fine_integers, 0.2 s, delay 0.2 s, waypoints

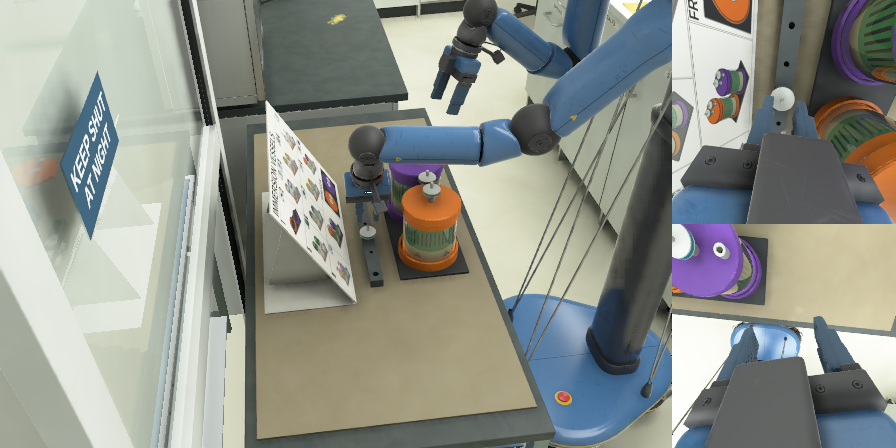R 406 -159 219, 32 8 -94, 27 -96 1, 70. L 629 86 97, -1 -23 -97, -100 4 0, 25. Base. Camera 765 1216 1026, -4 -77 -64, -99 10 -5
40551,-15867,21854,-30333,-4233,-5151,6967,62901,8564,9693,20455,-21366,2388,2550,0,0,0

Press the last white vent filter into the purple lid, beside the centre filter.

40553,-15834,21854,-30321,-4183,-4934,6967,62874,8757,9055,20154,-21623,2445,2550,3,32,-1
